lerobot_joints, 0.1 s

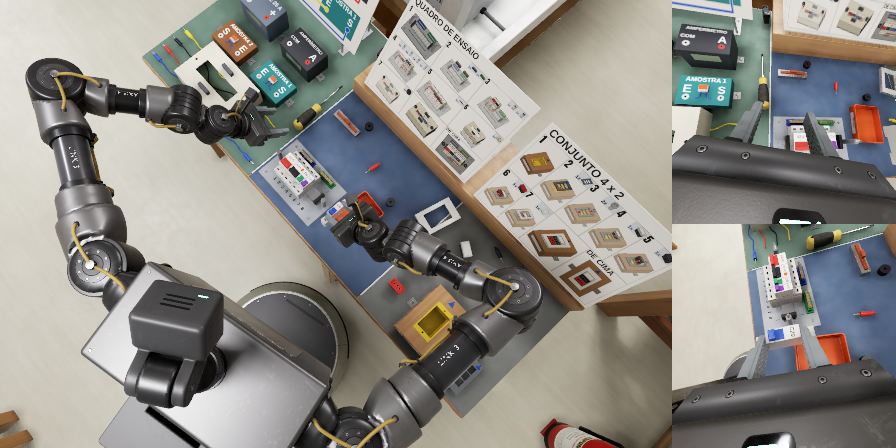R joints 86 22 -115 115 -24 -21 -88, 454 22 1023, 17 64 -75, 97 -26 0, 44. L joints 90 60 -116 119 -23 -31 -76, 564 286 1059, 64 -30 -71, -43 -90 0, 58. Torso joints 882. Base. Camera 218 -131 2184, 17 12 -98, 55 -83 0
{"right_j1.pos": 85.7, "right_j2.pos": 22.5, "right_j3.pos": -114.8, "right_j4.pos": 115.4, "right_j5.pos": -24.0, "right_j6.pos": -21.3, "right_j7.pos": -88.3, "right_grip.pos": 40, "left_j1.pos": 90.1, "left_j2.pos": 59.9, "left_j3.pos": -115.7, "left_j4.pos": 119.2, "left_j5.pos": -22.8, "left_j6.pos": -30.7, "left_j7.pos": -75.5, "left_grip.pos": 52, "t1.pos": 882.1, "forward.pos": 0.0, "left.pos": 0.0, "turn_left.pos": 0.0}

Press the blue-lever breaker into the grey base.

{"right_j1.pos": 85.9, "right_j2.pos": 14.0, "right_j3.pos": -113.6, "right_j4.pos": 107.0, "right_j5.pos": -25.2, "right_j6.pos": -19.1, "right_j7.pos": -84.9, "right_grip.pos": 29, "left_j1.pos": 90.1, "left_j2.pos": 60.0, "left_j3.pos": -115.7, "left_j4.pos": 119.2, "left_j5.pos": -22.7, "left_j6.pos": -30.6, "left_j7.pos": -75.6, "left_grip.pos": 52, "t1.pos": 882.0, "forward.pos": 0.0, "left.pos": 0.0, "turn_left.pos": 0.0}
